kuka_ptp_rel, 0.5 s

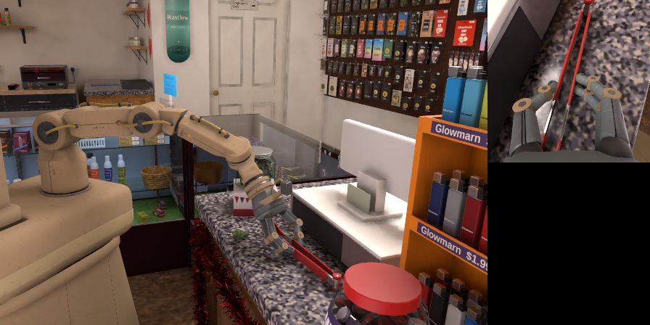R joints 76 74 41 -51 39 146, 115 -567 21, -21 -65 -73, -93 37 -6, 22, tips 0 -22 122, 10 16 123, -10 12 122. Torso joints 540. Camera -626 -807 423, 87 41 -28, 43 -90 1

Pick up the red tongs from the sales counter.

PTP_REL {A1 8.43, A2 -3.15, A3 5.67, A4 21.64, A5 -13.00, A6 -26.16}
GRIP(3.2)
SET_thumb({thumb_x 0.0, thumb_y 2.7, thumb_z -0.4})
SET_index({index_x 0.0, index_y -2.0, index_z -0.4})
SET_middle({middle_x 0.0, middle_y -2.4, middle_z -0.1})
